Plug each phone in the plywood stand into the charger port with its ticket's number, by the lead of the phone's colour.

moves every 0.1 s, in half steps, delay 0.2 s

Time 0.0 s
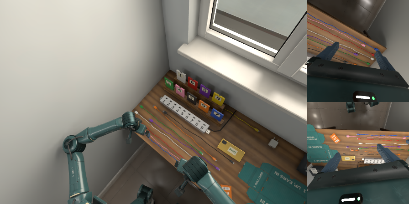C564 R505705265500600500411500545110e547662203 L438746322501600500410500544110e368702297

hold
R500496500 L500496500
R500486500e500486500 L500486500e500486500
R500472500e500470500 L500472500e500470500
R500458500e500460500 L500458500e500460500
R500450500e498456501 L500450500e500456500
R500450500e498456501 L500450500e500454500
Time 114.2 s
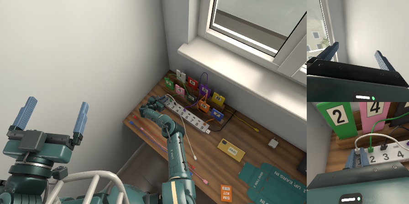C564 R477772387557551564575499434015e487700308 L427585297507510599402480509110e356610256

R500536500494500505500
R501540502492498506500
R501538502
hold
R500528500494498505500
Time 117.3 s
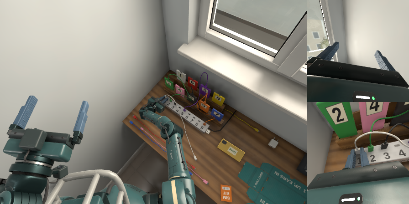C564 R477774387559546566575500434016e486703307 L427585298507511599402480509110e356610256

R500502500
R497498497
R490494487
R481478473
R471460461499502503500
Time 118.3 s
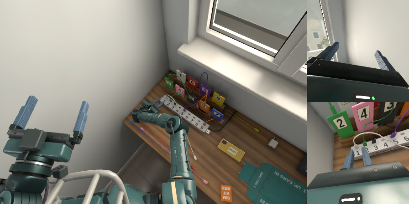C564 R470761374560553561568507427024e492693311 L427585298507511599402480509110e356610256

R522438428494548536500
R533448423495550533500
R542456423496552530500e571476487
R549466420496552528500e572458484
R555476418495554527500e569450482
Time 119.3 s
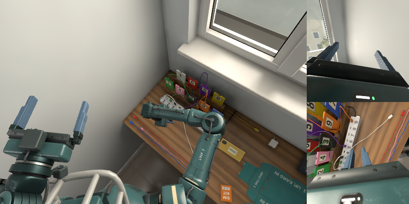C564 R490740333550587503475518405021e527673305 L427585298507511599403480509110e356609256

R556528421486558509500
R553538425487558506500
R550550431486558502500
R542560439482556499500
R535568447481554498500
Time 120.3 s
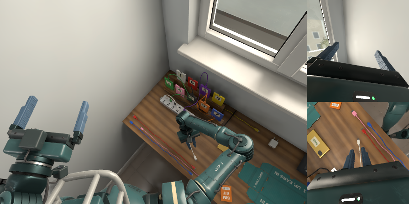C564 R512766300519582447406500466021e551685285 L427585298507511599402480509110e356610256

R502522499
R500510500
R500504500
hold
hold
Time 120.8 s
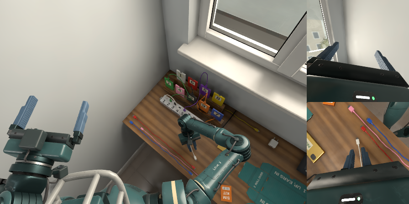C564 R513774299518582446405500468021e550689285 L427585298507511599402480509110e356610256

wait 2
R501506493500500500509
R505516482
R509530467500502500500
R514542458
R513542461
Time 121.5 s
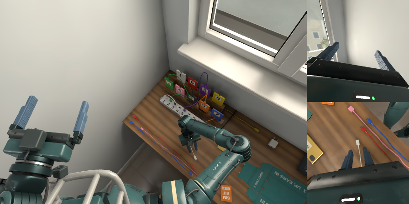C564 R513775297518582446405500468030e551690285 L427585298507511599402480509110e356610256

R508532470
R505520482
R503512492
hold
hold
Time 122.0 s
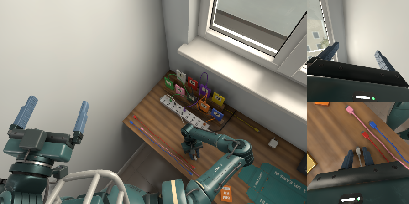C564 R516784288518582446405500469030e553693281 L427585298507511599402480509110e356610256

R500502500500500500470
hold
hold
hold
R497502497
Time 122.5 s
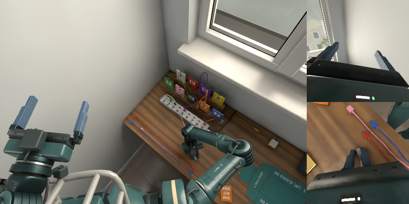C564 R517785288518582446405501469015e553693281 L428585298507511599402480509110e356610256

hold
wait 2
R499490498
R498474501
R496448506502502499500
R491426513505504497500
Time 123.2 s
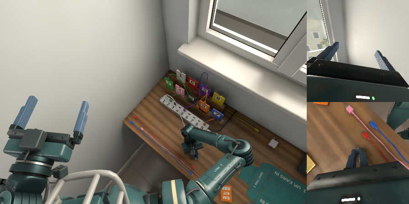C564 R516784288518582446405500469011e553693281 L427585298507511599402480509110e356610256

R482412524516508497500e519458485
R473408537530516493500
R461406553541522490500
R452410568548524489500
R446418584550526490500
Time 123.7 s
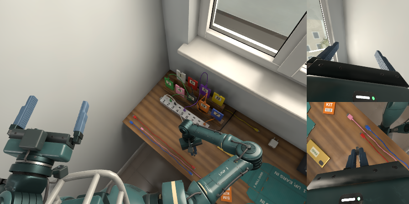C564 R512764293517588456403507476011e557684277 L427585298507511599402480509110e356610256

R443430597550526490500
R444440607550526490500e458476557
R447448615550526490500
R455454622552526489500
R463458625552526489500
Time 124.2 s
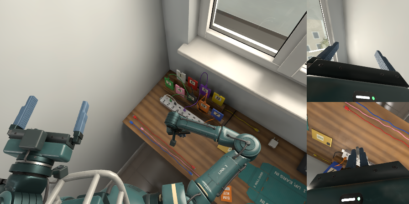C564 R498744317521598496402521506011e552677285 L427585298507511599402480509110e356610256

R471462628552526489500
R480466633552526489500e441488545
R489470635554524488500
R498474635554524488500
R510482632552524489500
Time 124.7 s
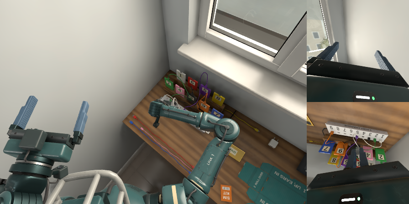C564 R488732351535587535411520540011e536674299 L427585298507511599402480509110e356610256

R518488630549524491500e438512528 Le500498500
R528496628540520491500e437512525
R536502622528512494500e443518520
R546514609515506495500e448524515
R550520594
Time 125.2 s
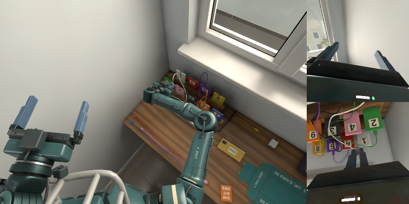C564 R491727387553561559424504564011e519676308 L427585298507511599402480509110e356610256

R544522568
R536518545
R522514525
R512510512
R507506506
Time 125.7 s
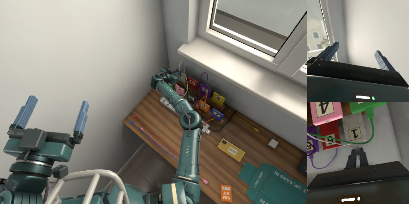C564 R502730409556556561426501567011e507682311 L427585298507511599402480509110e356610256

hold
hold
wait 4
R500502500
hold
hold
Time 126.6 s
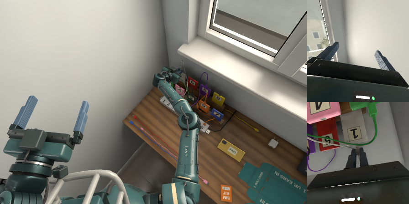C564 R503731410556556561425501566011e505683311 L427585298507511599402480509110e356610256

hold
R495500494
R491500489
R493502490
R492506493
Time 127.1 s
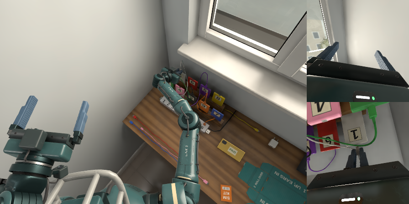C564 R503732410556556561425501566011e506683311 L427585298507511599402480509110e356610256

R496512495
R499512498
R504506505
R507502510
R509500511
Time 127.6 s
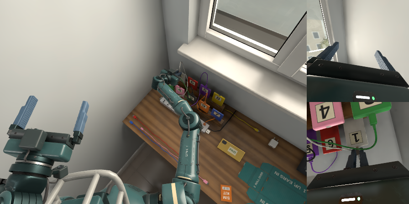C564 R502734408556556561425501566011e507684311 L427585298507511599402480509110e356610256

R509500509
R509500509
R506500508
R505500506
R504500505
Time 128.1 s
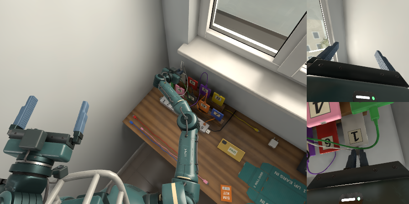C564 R504734411556556561425501566011e505685311 L427585298507511599402480509110e356610256

R502500504
R500500500
R498500496
R497498495
hold
